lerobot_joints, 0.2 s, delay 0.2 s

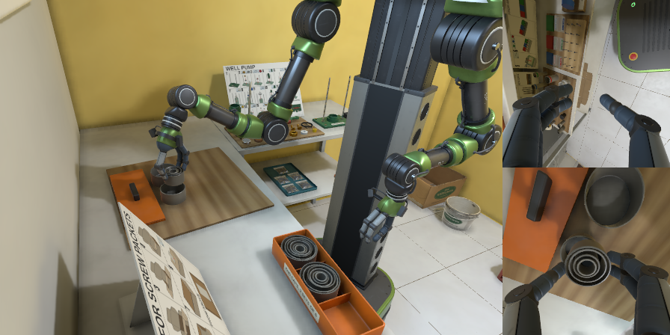R joints 20 15 106 22 -88 149, 567 -357 907, 0 0 -100, -96 -28 1, 57, tips 0 -36 145, 12 37 147, -12 39 146. L joints -15 -45 135 0 -103 1, 218 183 779, 44 -11 -89, -86 22 -45, 40, tips 0 29 145, 12 -28 147, -12 -28 147. Torso joints 597. Base. Camera 1026 439 1450, -62 -60 -51, -71 70 4
{"right_j1.pos": 20.3, "right_j2.pos": 15.0, "right_j3.pos": 106.2, "right_j4.pos": 22.3, "right_j5.pos": -87.6, "right_j6.pos": 149.0, "right_grip.pos": 45, "right_thumb_x.pos": 0.0, "right_thumb_y.pos": -36.0, "right_thumb_z.pos": 144.8, "right_index_x.pos": 11.5, "right_index_y.pos": 37.3, "right_index_z.pos": 146.5, "right_middle_x.pos": -11.5, "right_middle_y.pos": 38.7, "right_middle_z.pos": 146.4, "left_j1.pos": -15.4, "left_j2.pos": -45.1, "left_j3.pos": 135.2, "left_j4.pos": 0.2, "left_j5.pos": -102.9, "left_j6.pos": 0.9, "left_grip.pos": 31, "left_thumb_x.pos": 0.0, "left_thumb_y.pos": 28.7, "left_thumb_z.pos": 145.4, "left_index_x.pos": 11.5, "left_index_y.pos": -27.9, "left_index_z.pos": 146.8, "left_middle_x.pos": -11.5, "left_middle_y.pos": -27.9, "left_middle_z.pos": 146.8, "t1.pos": 596.6, "forward.pos": 0.0, "left.pos": 0.0, "turn_left.pos": 0.0}

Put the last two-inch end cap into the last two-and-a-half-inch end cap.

{"right_j1.pos": 18.8, "right_j2.pos": 15.8, "right_j3.pos": 104.0, "right_j4.pos": 21.8, "right_j5.pos": -85.6, "right_j6.pos": 149.4, "right_grip.pos": 33, "right_thumb_x.pos": 0.0, "right_thumb_y.pos": -13.3, "right_thumb_z.pos": 139.1, "right_index_x.pos": 11.5, "right_index_y.pos": 18.4, "right_index_z.pos": 142.6, "right_middle_x.pos": -11.5, "right_middle_y.pos": 18.7, "right_middle_z.pos": 143.3, "left_j1.pos": -15.4, "left_j2.pos": -45.1, "left_j3.pos": 135.1, "left_j4.pos": 0.2, "left_j5.pos": -102.9, "left_j6.pos": 0.8, "left_grip.pos": 31, "left_thumb_x.pos": 0.0, "left_thumb_y.pos": 28.9, "left_thumb_z.pos": 145.4, "left_index_x.pos": 11.5, "left_index_y.pos": -27.6, "left_index_z.pos": 146.9, "left_middle_x.pos": -11.5, "left_middle_y.pos": -27.6, "left_middle_z.pos": 146.9, "t1.pos": 596.6, "forward.pos": 0.1, "left.pos": -0.1, "turn_left.pos": 0.0}
